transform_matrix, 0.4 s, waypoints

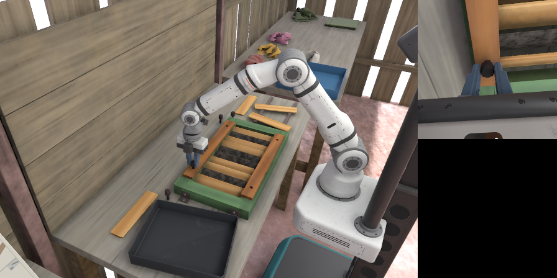R 576 234 889, -1 -1 -100, -100 -9 1, 21. Base. Camera 13 1078 1733, 41 -70 -58, -86 -52 2
matrix: 0.093 -0.996 -0.013 0.576 -0.996 -0.093 -0.010 0.234 0.009 0.013 -1.000 0.889; gripper: 0.021
base: 0.000 0.000 0.000

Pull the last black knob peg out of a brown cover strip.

matrix: 0.094 -0.996 -0.006 0.609 -0.996 -0.094 -0.002 0.281 0.001 0.006 -1.000 0.924; gripper: 0.000
